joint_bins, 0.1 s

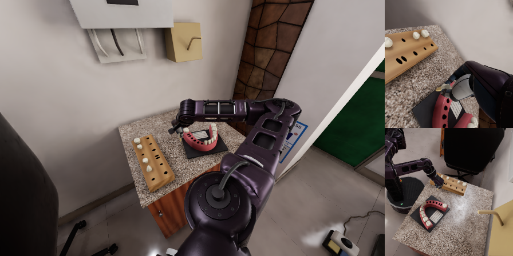R joints 81 115 -85 129 59 -67 51, 299 -478 140, -9 -10 -99, 85 -53 -2, 3, tips 13 28 104, 13 51 105, 5 38 52, -9 36 47, -18 35 43. Torso joints 570. Base. Head -69 39. Camera 81 -83 542, 28 -72 -63, -93 -37 0

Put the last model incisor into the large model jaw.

110 132 136 127 125 119 160 1 128 128 128 128 128 128 128 128 128 128 128 128 128 128 128 129 128 128 128 128 128
